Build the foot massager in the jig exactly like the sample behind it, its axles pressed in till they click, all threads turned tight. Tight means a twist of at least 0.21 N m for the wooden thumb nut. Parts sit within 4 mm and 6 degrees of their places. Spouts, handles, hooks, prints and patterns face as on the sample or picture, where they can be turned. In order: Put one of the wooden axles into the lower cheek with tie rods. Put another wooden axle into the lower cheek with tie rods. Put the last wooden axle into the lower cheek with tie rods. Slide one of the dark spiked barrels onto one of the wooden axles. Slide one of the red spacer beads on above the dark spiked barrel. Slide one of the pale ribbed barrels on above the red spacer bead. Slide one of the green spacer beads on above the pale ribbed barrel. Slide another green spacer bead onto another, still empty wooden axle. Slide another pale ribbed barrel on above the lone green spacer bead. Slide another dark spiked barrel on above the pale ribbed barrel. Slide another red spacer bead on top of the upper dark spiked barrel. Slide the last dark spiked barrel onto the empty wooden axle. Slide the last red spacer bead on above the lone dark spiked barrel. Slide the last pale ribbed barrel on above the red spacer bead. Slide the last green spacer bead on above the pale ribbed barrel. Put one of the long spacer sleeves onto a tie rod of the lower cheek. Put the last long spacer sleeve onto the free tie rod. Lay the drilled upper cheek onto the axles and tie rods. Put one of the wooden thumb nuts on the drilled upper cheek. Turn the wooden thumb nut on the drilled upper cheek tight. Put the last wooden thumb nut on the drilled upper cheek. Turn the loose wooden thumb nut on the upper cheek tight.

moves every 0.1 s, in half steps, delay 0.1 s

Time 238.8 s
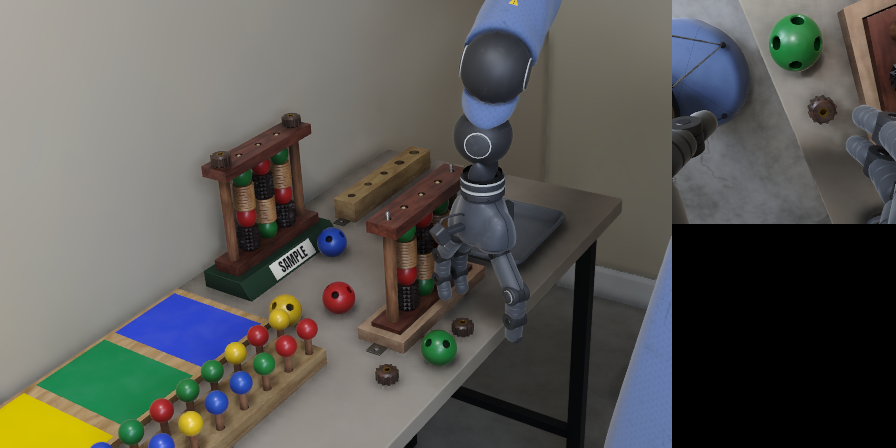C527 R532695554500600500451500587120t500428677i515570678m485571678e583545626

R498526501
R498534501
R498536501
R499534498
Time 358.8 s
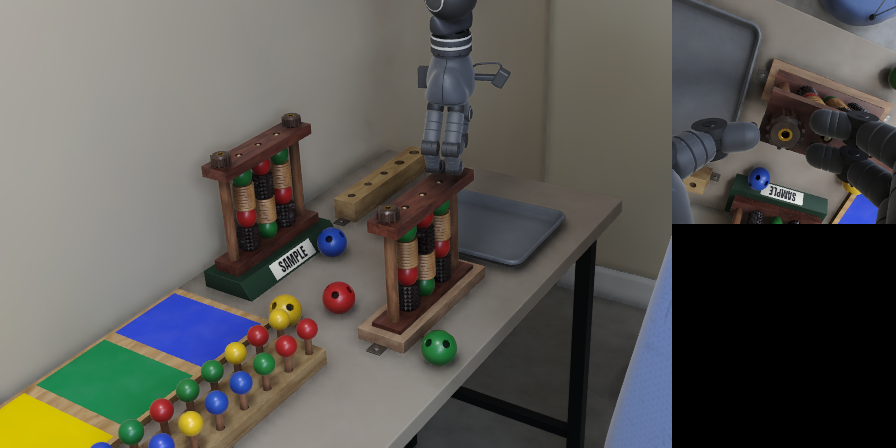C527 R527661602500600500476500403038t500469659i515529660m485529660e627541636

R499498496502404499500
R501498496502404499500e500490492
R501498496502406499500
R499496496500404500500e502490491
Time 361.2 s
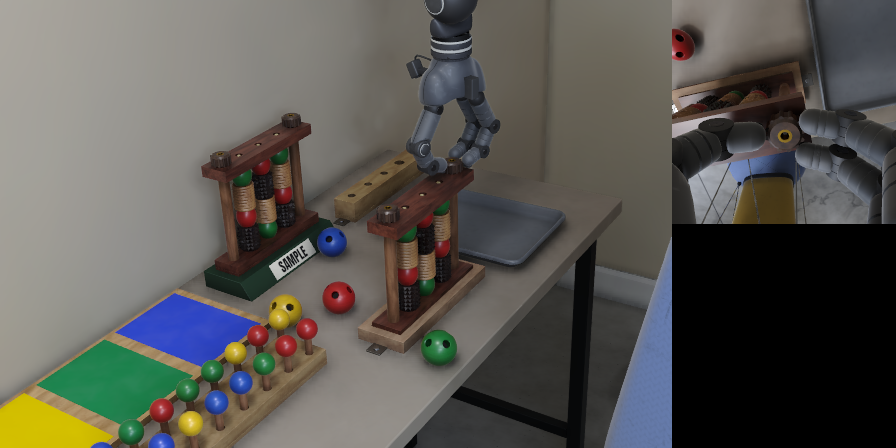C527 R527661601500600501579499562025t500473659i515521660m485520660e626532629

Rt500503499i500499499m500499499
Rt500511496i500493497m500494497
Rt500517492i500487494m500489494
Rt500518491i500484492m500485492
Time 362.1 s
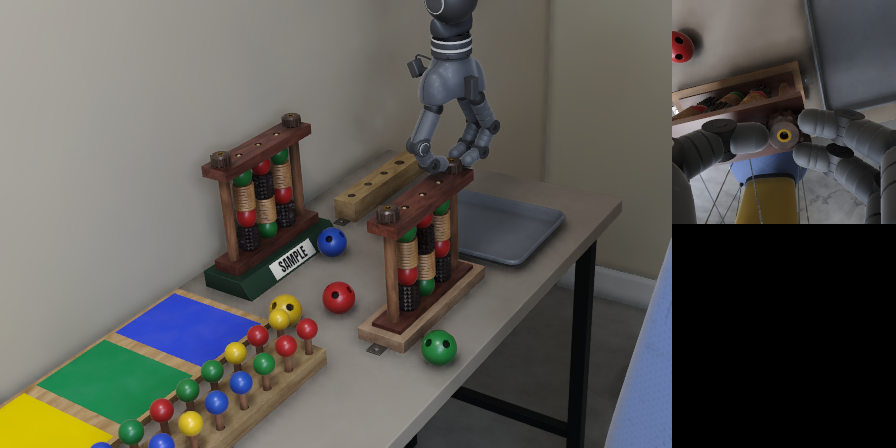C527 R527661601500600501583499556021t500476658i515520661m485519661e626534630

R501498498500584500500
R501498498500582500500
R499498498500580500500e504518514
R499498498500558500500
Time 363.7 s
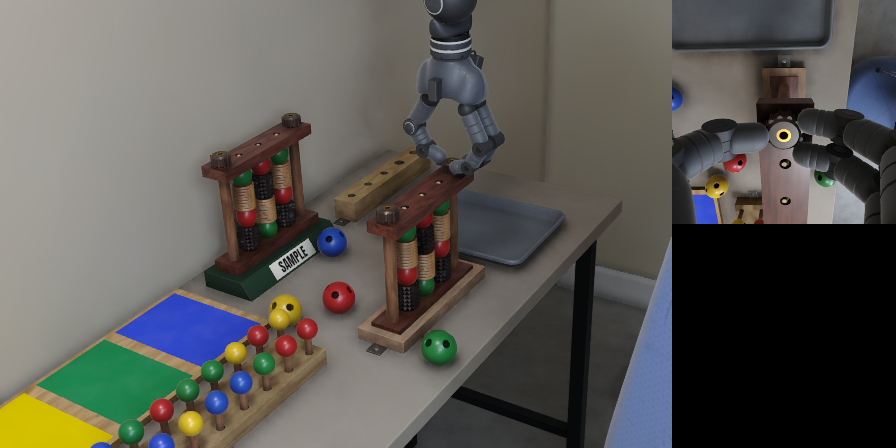C527 R527661601500600501571501430020t500476658i515520661m485518661e625542636

R499498498500522500500
hold
hold
R501500498501540502500
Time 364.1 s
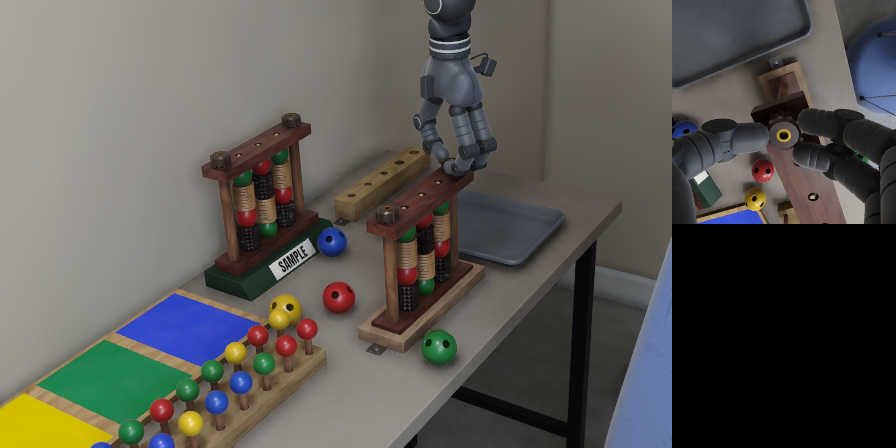C527 R527661601500600501551500414020t500476658i515520661m485518661e625542636

R499500498501578502500e503516510
R499498498500560500500
hold
hold
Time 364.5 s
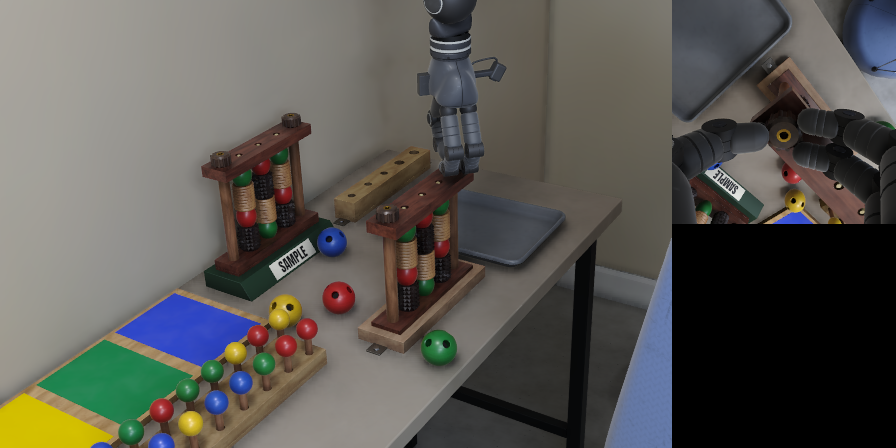C527 R527661601500600501516501401020t500476658i515520661m485518661e625544637

hold
R499500498500542500500
R499500498500578500500e503514510
R499498498501558502500
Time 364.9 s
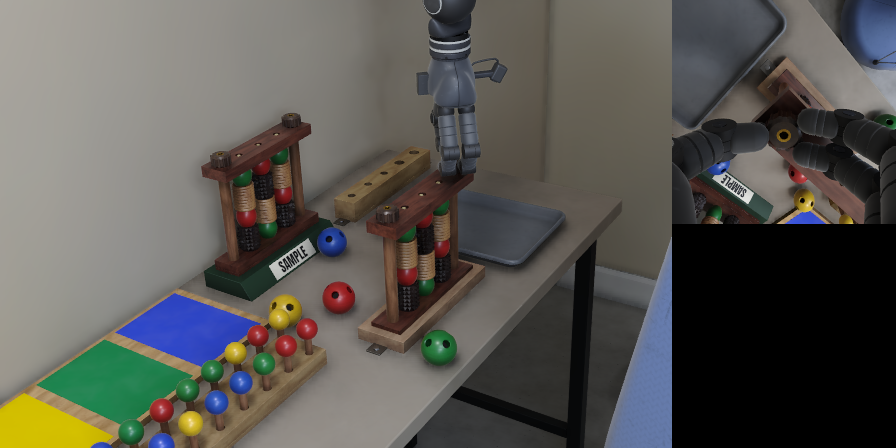C527 R527661601500600501503501400020t500476658i515520661m485518661e625545638

R501498498501524502500
hold
R499500498500500500500
R499500496500504500500
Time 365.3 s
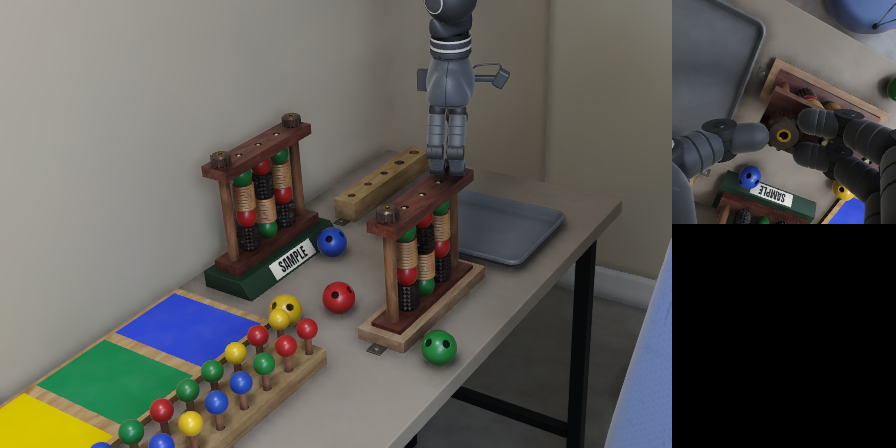C527 R527661601500600501476501403020t500476658i515520661m485518661e626545638

R499498498500536500500
R499500498500572500500e503512510
R499500498500562500500
hold
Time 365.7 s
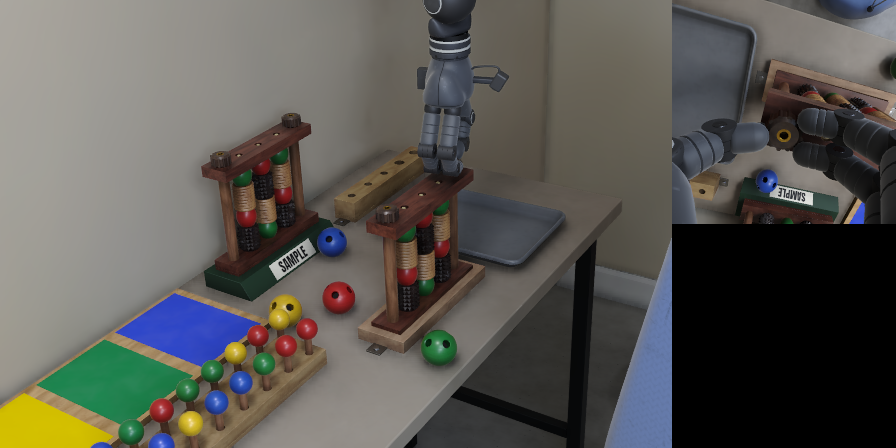C527 R527661602500600501452501412020t500476658i515520661m485518661e625546639

hold
hold
R501500498501542502500
R501500498501578502500e504514509
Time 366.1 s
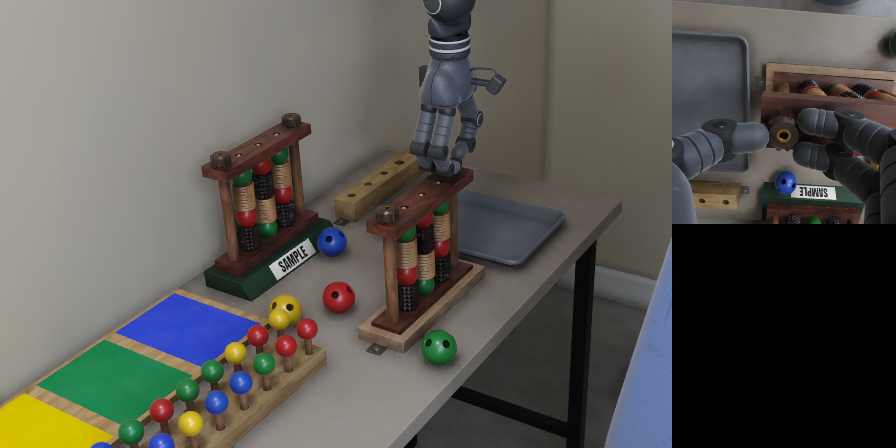C527 R527661602500600501442501418020t500476658i515520661m485518661e625547639

R499500498500560500500
R499500498500524500500
hold
hold
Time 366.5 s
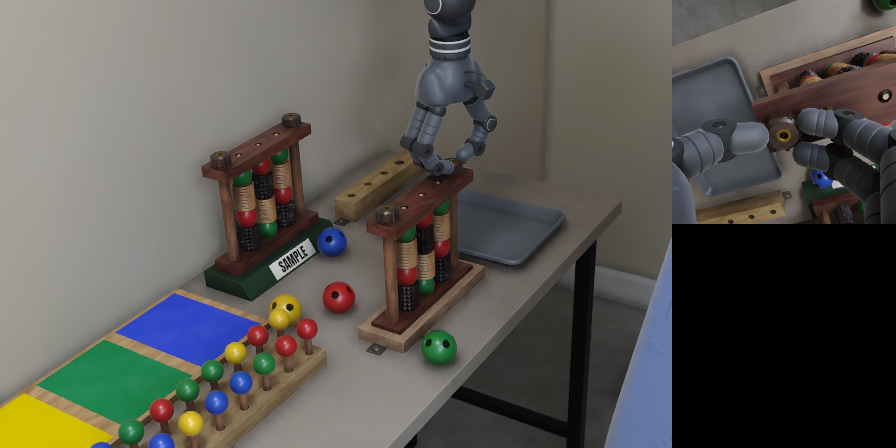C527 R527661602500600501416501446020t500476658i515520661m485518661e625548640

R499500498500542500500
R499500498500578500500e502512508
R501500498500560500500
R501500498500524500500
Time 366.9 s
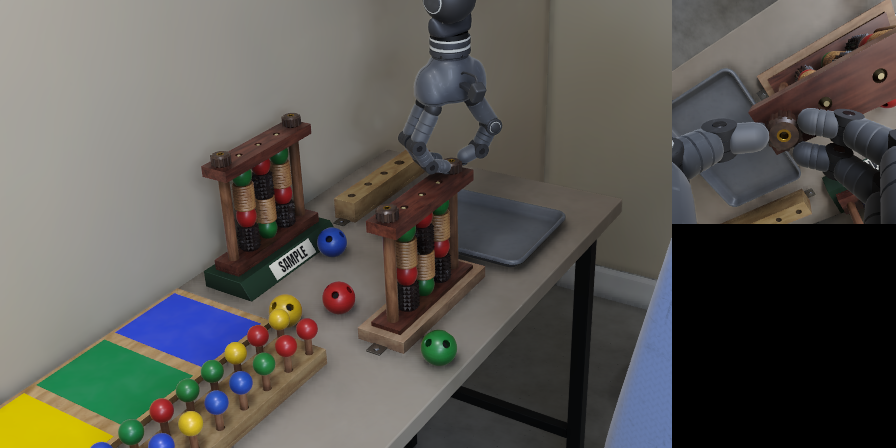C527 R527661602500600501404501471020t500476658i515520661m485519661e625549641

hold
hold
R499500498501544502500
R499500498501580502500e504512507
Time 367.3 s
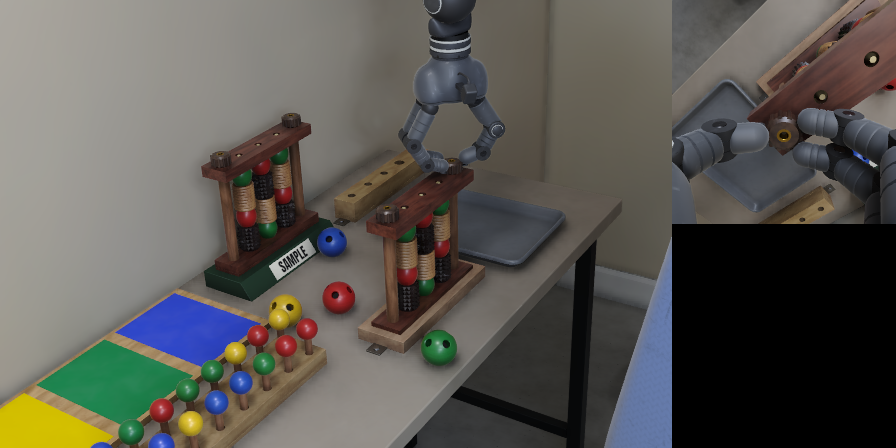C527 R527661602500600500402501481020t500476658i515520661m485519661e625549641

R501500498500562500500
hold
R499500498500508500500
hold
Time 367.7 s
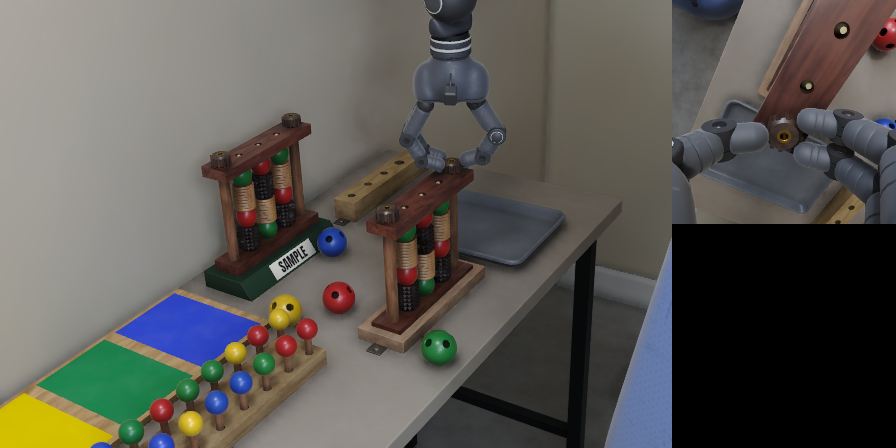C527 R527661602500600500402500518021t500476658i515519661m485519661e626550641

hold
R499500498502530499500e503478487
R501500498502552499500e502474485
R501500498500540500500t500518491m500481489
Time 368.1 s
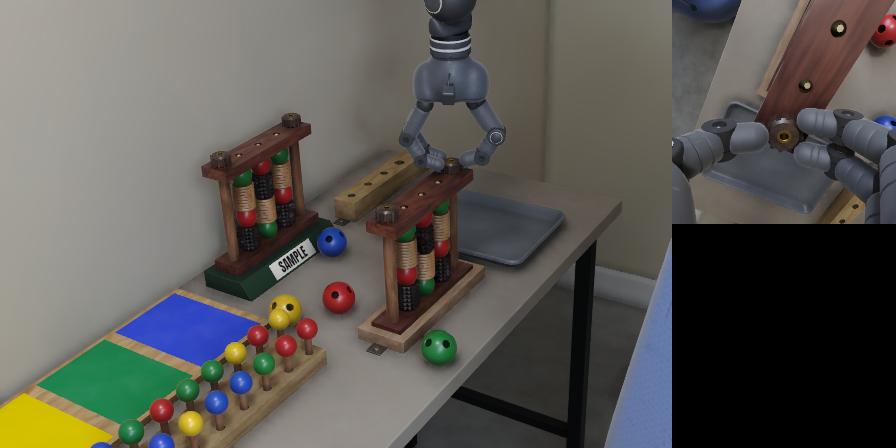C527 R527661602500600500403500526021t500476658i515519661m485520661e626548640

R501500502501518502500
hold
hold
hold
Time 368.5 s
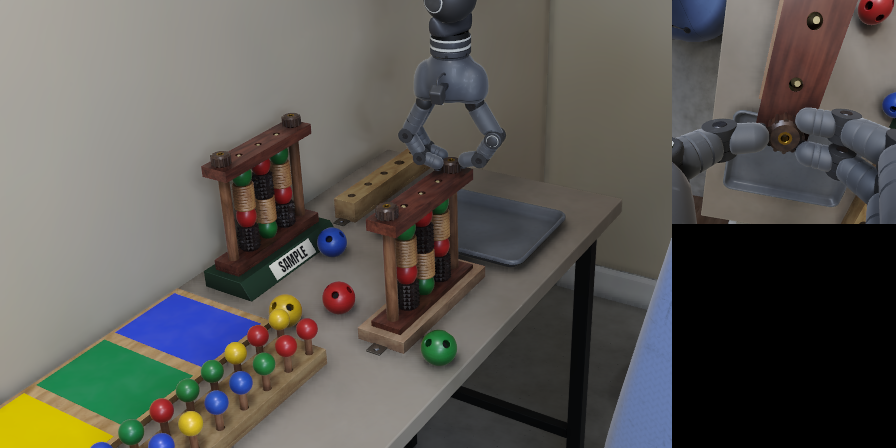C527 R527661602500600501409500542021t500477658i515518661m485521662e626547639

Rt500510496i500490494m500487493
Rt500502499i500498499m500497499
Rt500499500i500501500m500501500
R501502498500502500500t500497500i500503500m500503500
Rt500496500i500505500m500504500
Rt500493501i500509500m500507500
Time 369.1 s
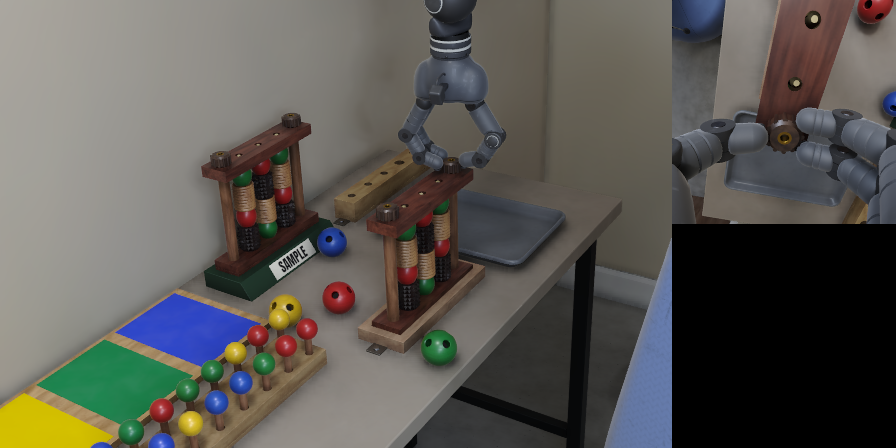C527 R527661602500600501410500543023t500475657i515520661m485522662e626547639

R500498500t500494501i500512500m500507499
Rt500497501i500507499m500504499
Ri500502499
Rt500501500m500500499
